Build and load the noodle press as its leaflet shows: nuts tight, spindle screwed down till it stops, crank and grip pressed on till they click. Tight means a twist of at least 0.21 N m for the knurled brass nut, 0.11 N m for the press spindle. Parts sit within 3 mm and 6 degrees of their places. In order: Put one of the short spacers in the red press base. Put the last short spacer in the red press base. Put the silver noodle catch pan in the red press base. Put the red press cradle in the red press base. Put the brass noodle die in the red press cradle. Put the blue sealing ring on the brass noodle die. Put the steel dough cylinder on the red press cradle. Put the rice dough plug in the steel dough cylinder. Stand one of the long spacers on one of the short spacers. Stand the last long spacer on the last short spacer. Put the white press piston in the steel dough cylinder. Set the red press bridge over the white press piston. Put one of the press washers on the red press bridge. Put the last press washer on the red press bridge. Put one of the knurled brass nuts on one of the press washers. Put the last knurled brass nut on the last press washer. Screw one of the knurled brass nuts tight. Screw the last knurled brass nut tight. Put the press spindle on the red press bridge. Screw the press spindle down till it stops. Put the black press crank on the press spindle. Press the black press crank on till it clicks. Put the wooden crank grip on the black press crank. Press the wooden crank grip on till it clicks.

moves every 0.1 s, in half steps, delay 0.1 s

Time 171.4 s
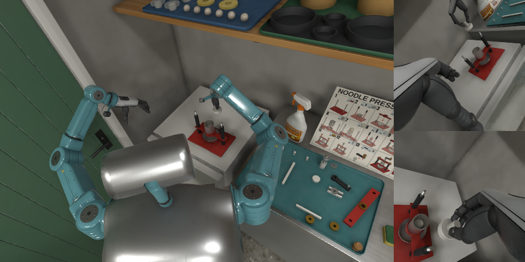C548 R493683452500600499488501599010t515535624i524560625m506559625e542672387 L402674438500600500415500447096t515512623i521394624m504394625e349657373

R448542529
R468558519
R484566509
R492570504
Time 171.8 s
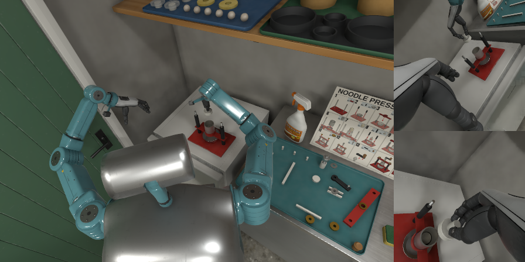C548 R485694457500600500488500599010t515535624i524560625m506559625e536677388 L403674438500600500415500447096t515512623i521394624m504394625e349657373

R497566501
R500562500
R500550500
R500534500
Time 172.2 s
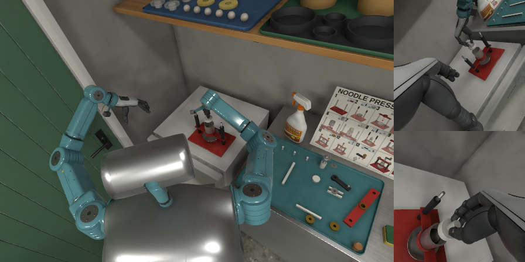C548 R484707457500600500488500599010t515535624i524560625m506559625e537684385 L403674438500600500415500447096t515512623i521394624m504394625e349657373

R500518500
hold
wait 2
R501500498
R501502498
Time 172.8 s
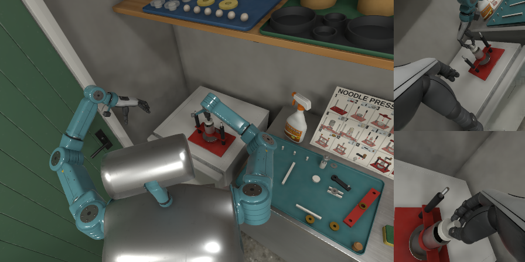C548 R484709457500600500488500599010t515535624i524560625m506559625e537685385 L403674438500600500415500447096t515512623i521394624m504394625e349657373

R501504496501500503500
R502504494502500505500
R501504496502500505500
R501506498
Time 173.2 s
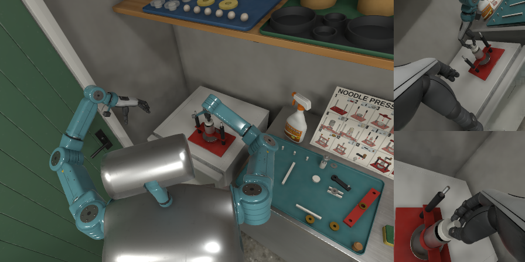C548 R484710456497600502488498599010t515535624i524560625m506559625e539687384 L403674438500600500415500447096t515512623i521394624m504394625e349657373

R500510500499500502500
R500512500
R500512500
R500512500
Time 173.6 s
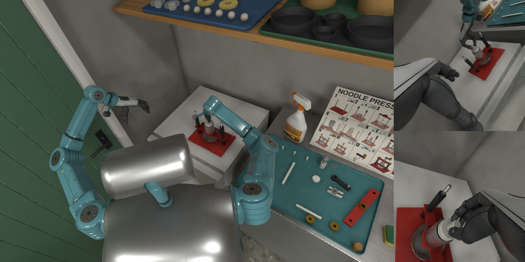C548 R484712456497600501488498599010t515535624i524560625m506559625e539688383 L403674438500600500415500447096t515512623i521394624m504394625e349657373

R500512500
R500512500
R500510500
R500510500
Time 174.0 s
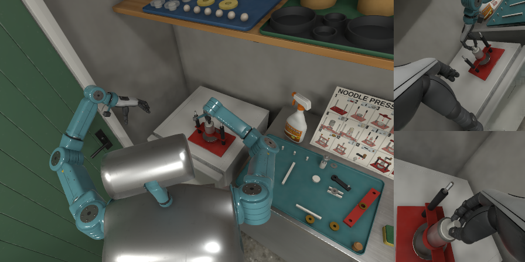C548 R484715456497600501488498599010t515535624i524560625m506559625e539689383 L403674438500600500415500447096t515512623i521394624m504394625e349657373

R500512500
R500512500
R500510500
R500508500
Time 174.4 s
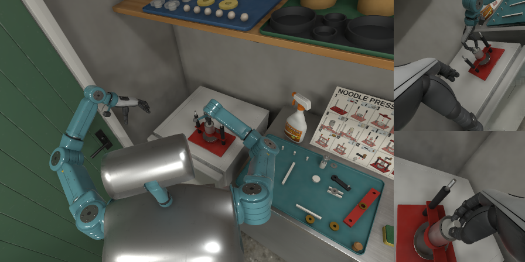C548 R484717456497600501488498599010t515535624i524560625m506559625e539690382 L403674438500600500415500447096t515512623i521394624m504394625e349657373

R500506500e504496499
hold
hold
hold
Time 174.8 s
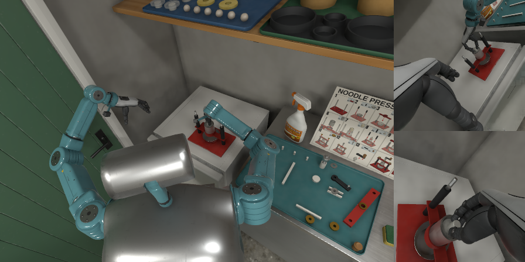C548 R484718456497600501488498599010t515535624i524560625m506559625e540690382 L403674438500600500415500447096t515512623i521394624m504394625e349657373

Rt500506498i499496499m500497499
Rt499500500i500499500m500499500
Rt500499500i500501500m500501500
Rt500499500i500502500m500502500
Rt500499500i500503500m500503500
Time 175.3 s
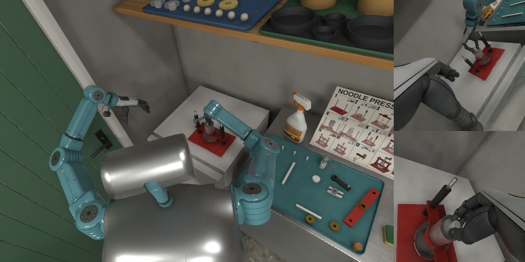C548 R484718456497600501488498599013t515533624i524561626m506561625e540690382 L403674438500600500415500447096t515512623i521394624m504394625e349657373

Rt500498500i500503500m500503500
Rt500491500i500508500m500509500
Rt500486500i500513500m500513500
Rt500486500i500513500m500513500
Rm500509500
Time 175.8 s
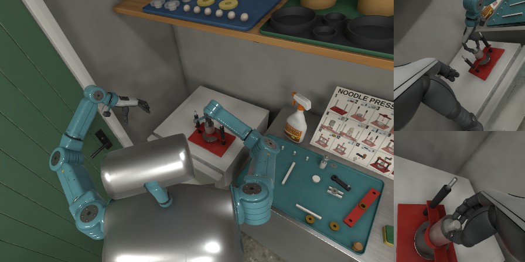C548 R484718456497600501488498599035t515522625i524572626m507572625e540690382 L403674438500600500415500447096t515512623i521394624m504394625e349657373

Rt500495500
hold
hold
hold
R500496500
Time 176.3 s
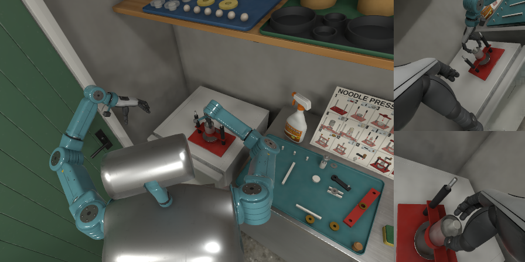C548 R484718456497600501488498599047t515515625i524578626m507579625e540690382 L403674438500600500415500447096t515512623i521394624m504394625e349657373

R500488500
R500474500
R498456499
R506438494
